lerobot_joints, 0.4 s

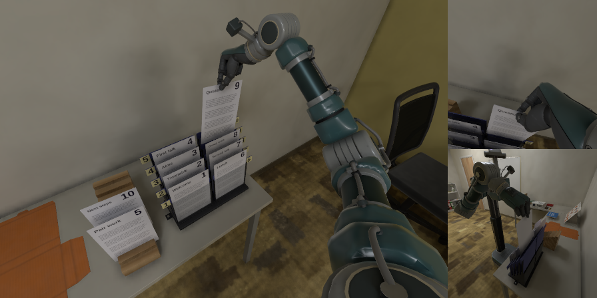R joints 58 54 -20 84 68 -81 23, 635 -346 479, 14 36 -92, 99 -11 11, 0, tips 15 40 124, 17 50 125, 6 45 63, -10 43 56, -22 42 51. Torso joints 824. Base. Camera 125 -49 771, 62 -37 -69, -52 -86 0
{"j1.pos": 58.4, "j2.pos": 54.2, "j3.pos": -20.3, "j4.pos": 84.5, "j5.pos": 68.4, "j6.pos": -80.6, "j7.pos": 23.2, "grip.pos": 0, "thumb_x.pos": 15.0, "thumb_y.pos": 39.7, "thumb_z.pos": 123.7, "index_x.pos": 17.0, "index_y.pos": 50.5, "index_z.pos": 125.4, "middle_x.pos": 6.4, "middle_y.pos": 44.7, "middle_z.pos": 62.6, "ring_x.pos": -10.4, "ring_y.pos": 43.2, "ring_z.pos": 55.7, "little_x.pos": -21.9, "little_y.pos": 41.6, "little_z.pos": 50.6, "t1.pos": 824.4, "forward.pos": 0.0, "left.pos": 0.0, "turn_left.pos": 0.0}

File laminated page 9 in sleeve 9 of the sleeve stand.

{"j1.pos": 54.1, "j2.pos": 54.8, "j3.pos": -20.1, "j4.pos": 85.2, "j5.pos": 67.1, "j6.pos": -77.0, "j7.pos": 22.3, "grip.pos": 0, "thumb_x.pos": 16.7, "thumb_y.pos": 50.2, "thumb_z.pos": 119.9, "index_x.pos": 18.6, "index_y.pos": 39.9, "index_z.pos": 120.7, "middle_x.pos": 6.4, "middle_y.pos": 44.8, "middle_z.pos": 62.6, "ring_x.pos": -10.6, "ring_y.pos": 43.5, "ring_z.pos": 55.5, "little_x.pos": -21.4, "little_y.pos": 41.6, "little_z.pos": 50.6, "t1.pos": 824.4, "forward.pos": 0.0, "left.pos": 0.1, "turn_left.pos": 0.0}
